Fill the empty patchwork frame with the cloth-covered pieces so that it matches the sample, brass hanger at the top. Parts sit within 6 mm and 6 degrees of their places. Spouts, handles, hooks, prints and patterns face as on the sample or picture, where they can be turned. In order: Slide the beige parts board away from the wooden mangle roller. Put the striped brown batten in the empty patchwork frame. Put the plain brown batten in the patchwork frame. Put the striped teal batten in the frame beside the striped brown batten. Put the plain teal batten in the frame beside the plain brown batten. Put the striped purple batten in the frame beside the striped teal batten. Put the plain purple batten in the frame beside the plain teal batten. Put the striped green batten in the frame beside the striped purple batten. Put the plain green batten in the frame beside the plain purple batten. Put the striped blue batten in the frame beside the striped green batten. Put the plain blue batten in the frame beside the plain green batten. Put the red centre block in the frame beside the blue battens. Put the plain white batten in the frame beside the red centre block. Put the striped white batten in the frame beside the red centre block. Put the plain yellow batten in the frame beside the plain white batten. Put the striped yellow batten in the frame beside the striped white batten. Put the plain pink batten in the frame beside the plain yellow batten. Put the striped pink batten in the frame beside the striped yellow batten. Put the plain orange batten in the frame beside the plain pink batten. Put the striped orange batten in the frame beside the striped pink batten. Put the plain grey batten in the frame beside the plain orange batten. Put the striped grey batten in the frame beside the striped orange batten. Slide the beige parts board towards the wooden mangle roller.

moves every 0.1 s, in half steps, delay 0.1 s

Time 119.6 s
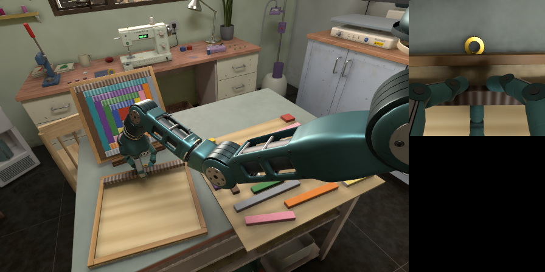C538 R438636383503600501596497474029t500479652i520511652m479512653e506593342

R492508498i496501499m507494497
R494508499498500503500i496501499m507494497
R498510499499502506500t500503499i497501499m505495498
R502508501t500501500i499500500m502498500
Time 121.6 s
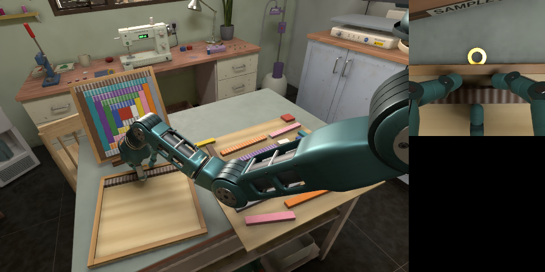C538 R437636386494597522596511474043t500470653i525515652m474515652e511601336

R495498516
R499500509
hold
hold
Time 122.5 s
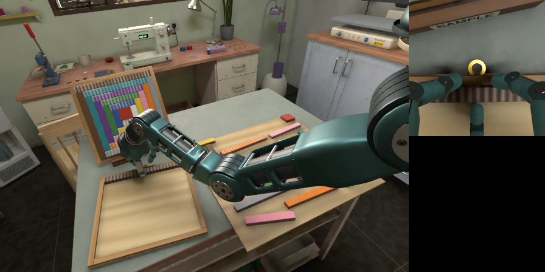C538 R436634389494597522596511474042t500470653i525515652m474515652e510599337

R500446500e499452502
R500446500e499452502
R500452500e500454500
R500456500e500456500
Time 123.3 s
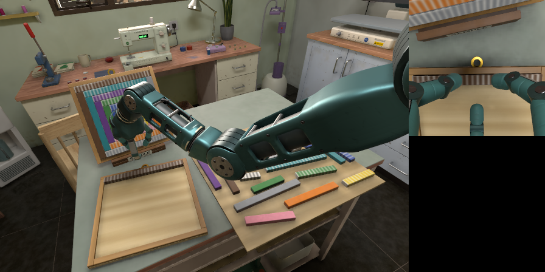C538 R436613389494597522596511474042t500470653i525515652m474515652e509578337

R500458500e500456500
R500464500e503458499
R500478500e504468498
hold
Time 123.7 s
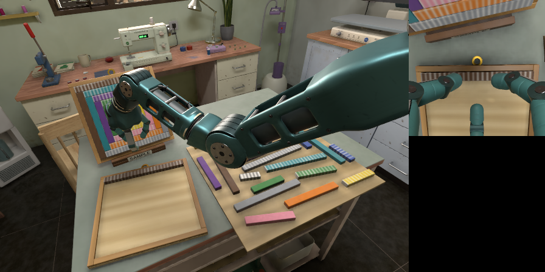C538 R436606389494597522596512474042t500470653i525515652m474515652e510570337

hold
hold
hold
hold
R513502501497496498500t500499500i502501500m499501500
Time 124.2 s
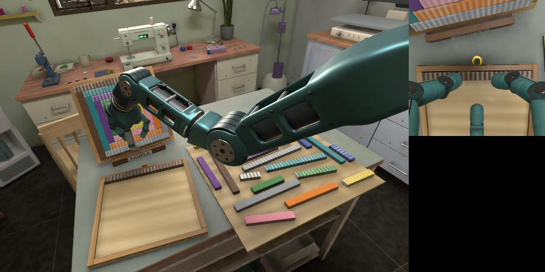C538 R436606389494597522596511474042t500470653i525515652m474515652e510570337

R531508502493490496500
R556518503487484495500
R575524502483478493500
R595528504482472492500
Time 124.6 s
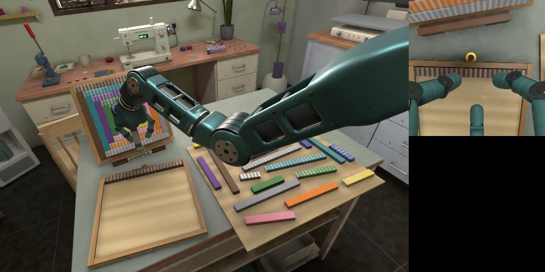C538 R442608389495598518598508480045t500469653i527516652m473515652e513572338

R605532506483470493500
R611534504485470494500
R611534504490470494500
R611534504491470495500
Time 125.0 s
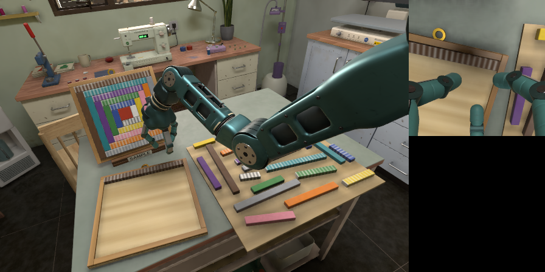C538 R462615390498600506600502499045t500469653i527516652m473515652e525578341

R611536504493472496500
R610536502495474497500
R609534503497476498500
R603530502497478498500
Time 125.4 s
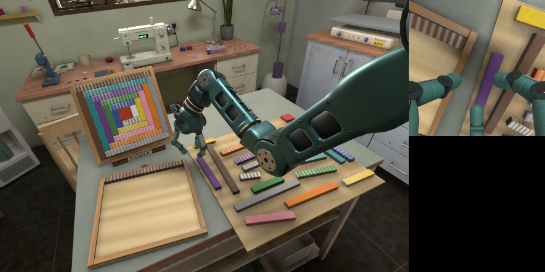C538 R485622390499600501598501519045t500469653i527516652m473515652e538584340

R590528501498482499500
R568522503498486499500
R547516502499490497500
R522506501
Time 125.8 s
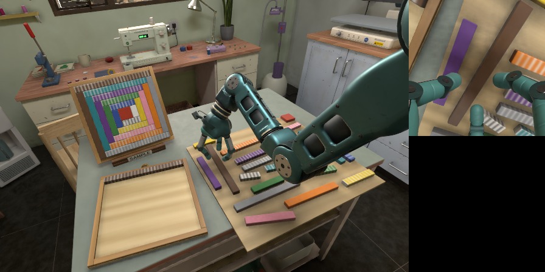C538 R505628391499600500594501533045t500469653i527516652m473515652e547588338

R507502500
hold
R500500500
R500504500
R500526500
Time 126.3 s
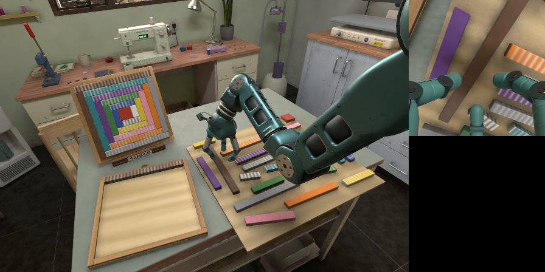C538 R507628390500600500594500534045t500469653i527516652m473515652e548588338

R497550501500502500500
R497556501
R499546502
R500532500502500501500
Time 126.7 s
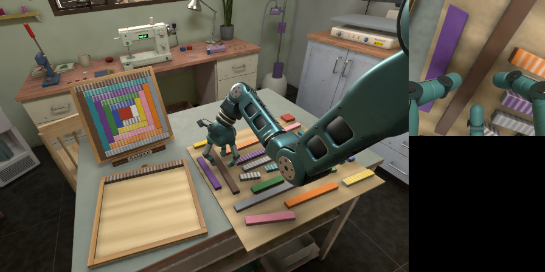C538 R506636391500600499594500534045t500469653i527516652m473515652e548588337

R500520500
R500512500
R500508500
hold
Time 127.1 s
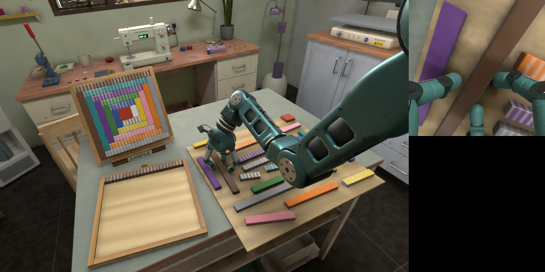C538 R506641391500600500594500534045t500469653i527516652m473516652e548589336

hold
Rt500503500i498499500m502499500
Rt500509500i493496500m507496500
Rt500503500i498499500m502499500
Rt500505498i494497498m505497498
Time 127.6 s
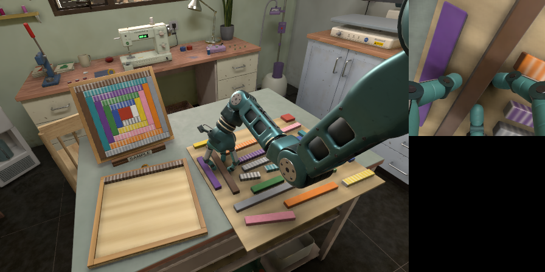C538 R506641391499600500594500534041t500472653i525515652m475515652e548589336

Rt500506498i493496498m507496498
hold
Rt500505499m505497499
hold
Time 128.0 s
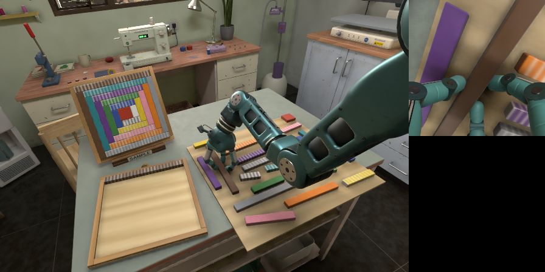C538 R506641391499600500594501534031t500476652i520512652m480512651e548589336

Rm503498499
R503500499
R503476499
R498450499
R487448495
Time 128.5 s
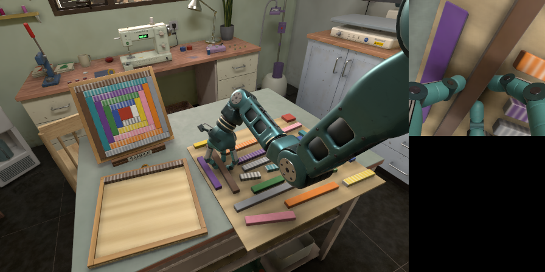C538 R506638391500600500594500534031t500476652i520512652m480512652e548589336

R472466484500498500500
R451476474
R431476464500498500500
R415478455500498500500
